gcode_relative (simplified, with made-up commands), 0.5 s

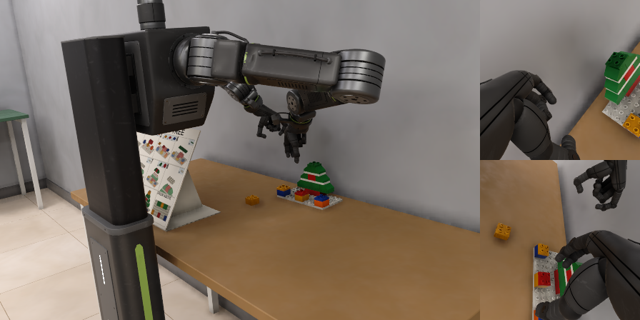R 395 -108 170, 1 -1 -100, 49 87 0, 56, tips 13 5 104, 20 73 105, 5 73 105, -9 34 55, -19 34 49. L 478 74 188, 1 0 -100, -96 27 -1, 29, tips 13 -10 91, 13 -68 91, 5 -36 63, -8 -34 55, -18 -33 50. Base. Camera -491 -1044 506, 58 78 -25, 79 -61 -8

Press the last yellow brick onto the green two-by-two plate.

T1 G91 G1 X-28.7 Y112.8 Z-58.1 A-0.1 B-0.1 C18.3 S55.4
T2 G91 G1 X-19.4 Y41.7 Z-27.9 A-0.1 B0.0 C4.7 S27.7
